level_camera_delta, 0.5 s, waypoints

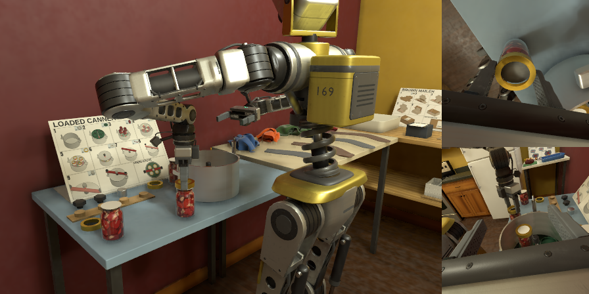R 38 209 1242, -59 13 -80, -81 0 59, 99. L -109 357 981, 0 100 0, -5 0 100, 59. Base. Camera 469, 0 24 97, 100 0 0

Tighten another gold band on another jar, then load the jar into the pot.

R500500500500499499500 L500506500500500499490 B500500500
